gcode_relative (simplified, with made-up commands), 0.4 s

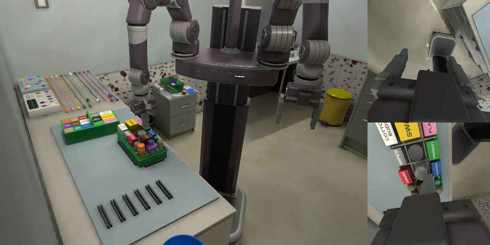R 305 -282 145, -10 2 -99, -76 64 9, 0. L 377 277 299, -1 0 -100, 0 -100 0, 94. Base. Camera 1185 134 718, -83 -24 -50, -28 96 2

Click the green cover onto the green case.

T1 G91 G1 X-19.0 Y10.4 Z-0.8 A-1.4 B-5.0 C-0.2 S0.0
